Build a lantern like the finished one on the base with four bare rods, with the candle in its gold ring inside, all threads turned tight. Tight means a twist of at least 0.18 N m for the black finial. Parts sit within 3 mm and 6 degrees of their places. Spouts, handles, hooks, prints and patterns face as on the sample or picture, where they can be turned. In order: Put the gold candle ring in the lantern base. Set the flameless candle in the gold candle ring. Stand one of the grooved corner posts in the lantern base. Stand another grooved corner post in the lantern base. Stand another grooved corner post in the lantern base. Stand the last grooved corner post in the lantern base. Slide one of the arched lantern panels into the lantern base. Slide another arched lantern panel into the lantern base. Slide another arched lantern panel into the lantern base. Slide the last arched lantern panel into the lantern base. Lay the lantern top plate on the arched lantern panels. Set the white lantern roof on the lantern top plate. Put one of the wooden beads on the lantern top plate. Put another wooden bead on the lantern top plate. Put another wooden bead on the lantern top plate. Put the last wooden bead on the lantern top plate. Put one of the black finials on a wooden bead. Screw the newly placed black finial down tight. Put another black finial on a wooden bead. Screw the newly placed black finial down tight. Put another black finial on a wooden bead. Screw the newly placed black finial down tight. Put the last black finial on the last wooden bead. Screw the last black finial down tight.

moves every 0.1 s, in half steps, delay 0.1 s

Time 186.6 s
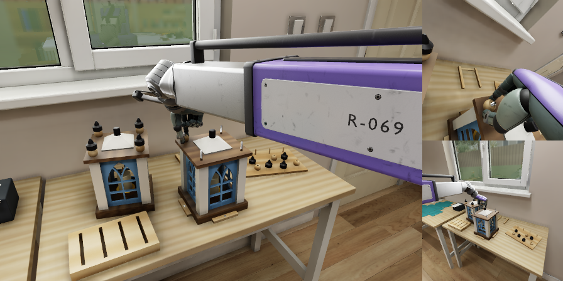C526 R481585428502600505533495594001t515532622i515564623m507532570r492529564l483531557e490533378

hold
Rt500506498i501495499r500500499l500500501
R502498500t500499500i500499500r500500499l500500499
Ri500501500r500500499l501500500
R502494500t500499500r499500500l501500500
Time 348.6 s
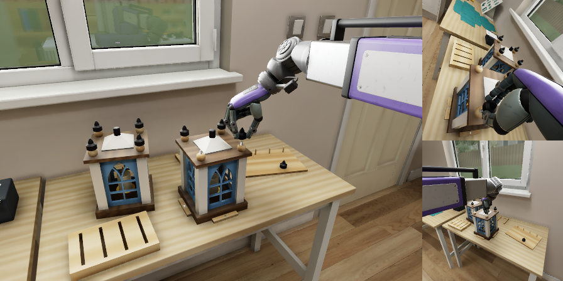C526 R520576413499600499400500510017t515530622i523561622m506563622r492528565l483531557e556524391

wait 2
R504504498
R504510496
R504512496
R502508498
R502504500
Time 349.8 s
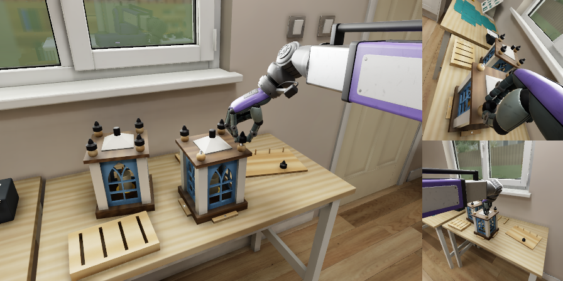C526 R520578413499600499400500509017t515530622i523561622m506563622r492528565l483531557e557526391

hold
R502502500
hold
hold
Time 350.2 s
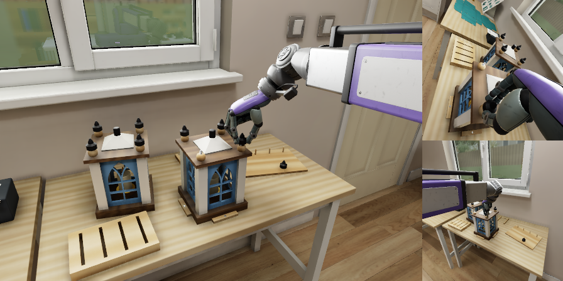C526 R520579413499600499400500509017t515530622i523561622m506563622r492528565l483531557e557527391

R502498500500510500500
R502498500500524500500
R502500498500546500500
R500500500500566500500
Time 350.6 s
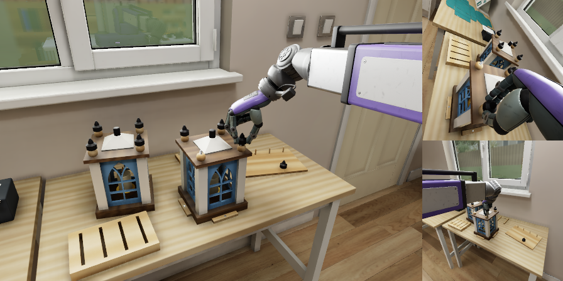C526 R520579413499600499403500525017t515530621i524561622m506564622r492528565l483531557e557527387

R500500500500590500500
R500500500500610498500
R502500500502616500500
R502500500502616500500
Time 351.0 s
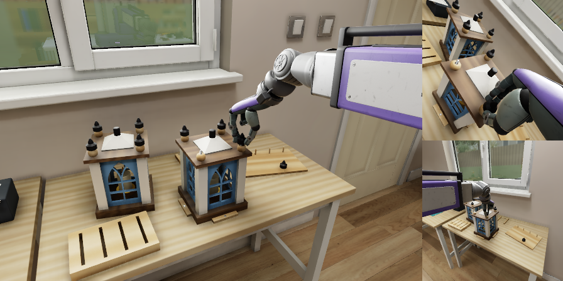C526 R520579413499600498441501581017t514530621i524561622m506564622r492528565l483531557e551526371

R502500500502614500500
R500500500502618498500
R502500502502620498500
R502500502500624498500
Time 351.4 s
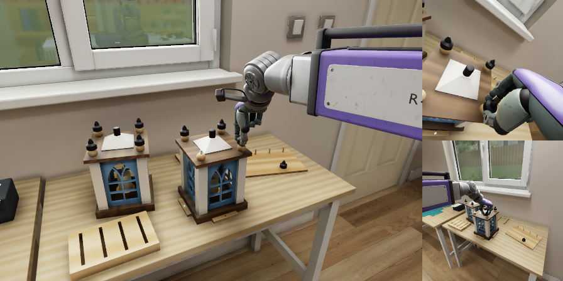C526 R520579414498600500516500599017t514531621i524561622m506564622r492528565l483531557e535527365

R504498502500626498500
R504498500500626498500
R504500500498626498500
R504500500498626498500
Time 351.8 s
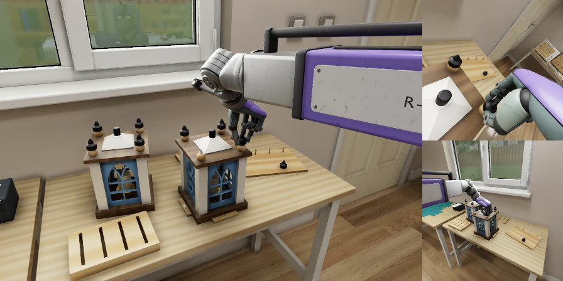C526 R520579414498600502584500554017t514530621i524561622m506564622r492528565l483531557e516527375

R504500500496626498500
R504498498496622498500
R502498498496590498500
R502498498498546498500
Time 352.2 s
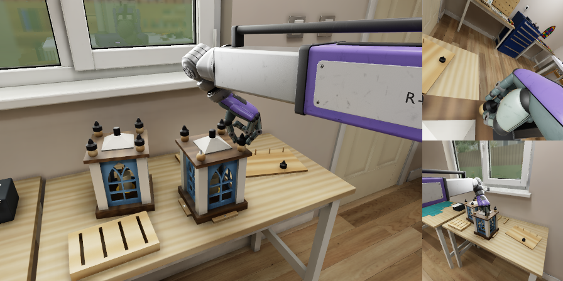C526 R521580414501600502598500479017t513530621i523561622m506564622r492528565l483531557e508527395

hold
hold
Rt501512496m500493497l500500502
R502498498500498500500t501505499i500497500m500497499r500500499l500500501
R502498498502494500500t500499500i500501500m500501500r500500501l501500500
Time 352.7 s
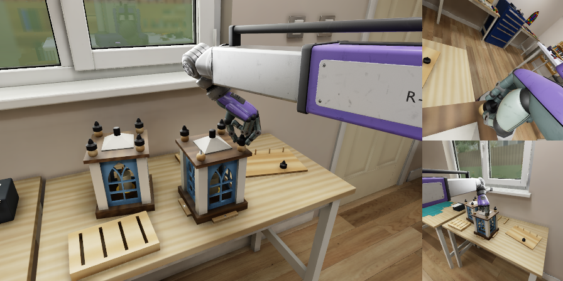C526 R521580414501600502596499473017t514530621i524561622m506564622r492528565l483531558e507527397

R502498496502486500500r500500501l501500500
R502498496502470500500m500501500r500500499
R500498496504450500500t500499500i500501500m500501500r500500499
R502498496506422502500t500498500i500502500m500502500
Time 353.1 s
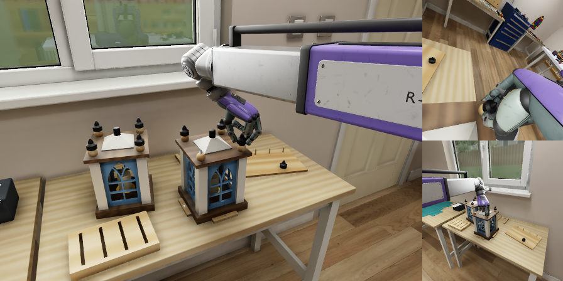C526 R521579414501600503599500487021t514528622i524563623m506566623r492528565l483531558e508527390

R502498498506396502500t499497500i500504499m500503500
R504498498504384502500i500504499
R502498498502380500500t500499500i500502499r500500501l500500501
R504498498502380500500i500502500m500501500r500500504l500500502
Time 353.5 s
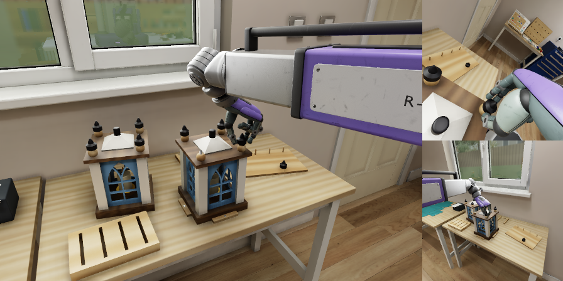C526 R520580414497600505590500545027t513526622i524566622m506568623r492528565l483531558e515527376

R504498498500380500500t501500500r499502509l500501508
R504498498500378498500i500502500m500501500l500500505
R502496500500380496500i500502500r500501505l500500505
R502496500502382496500r500501504l500501506
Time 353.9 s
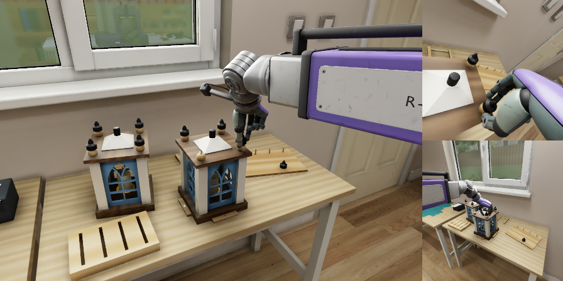C526 R520580413496600500519501598029t514526622i524569622m506569623r491530574l482531564e537527365

R502496500504384494500r500501504l500501506
R502496500506386494500m501500500r500501502
R502496500506386494500r500501501l500501502
R502498500506384496500
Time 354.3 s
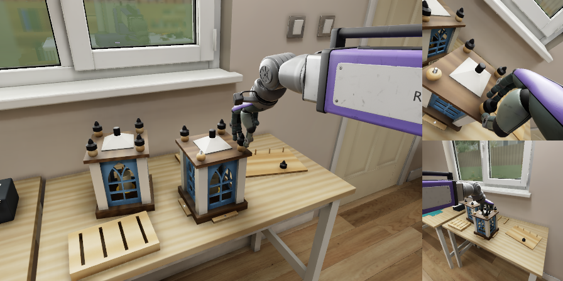C526 R520580413502600501444501583030t514525622i524570622m506570623r492531578l482532569e550526371

R502498500506382498500
R502498500506380500500l500500501
R502496500506378500500
R504498500504380502500
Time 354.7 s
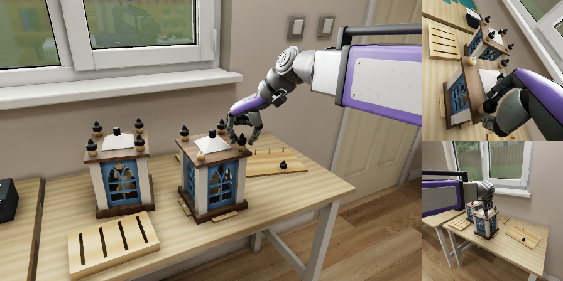C526 R520580413502600507402501518030t514525622i524570622m507570623r492532578l482532570e556526387

R504498502500378502500
R504498502498378502500
R504498502496380500500
R502498502496380498500
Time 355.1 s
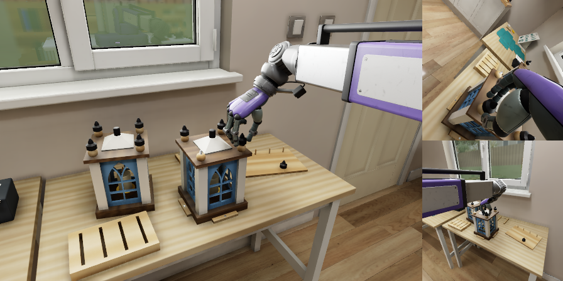C526 R521580413496600508414501449030t514525622i524570622m507570623r492532578l482532570e552527403

R500498502496384496500
R500496502496416496500
hold
R502496498498490498500
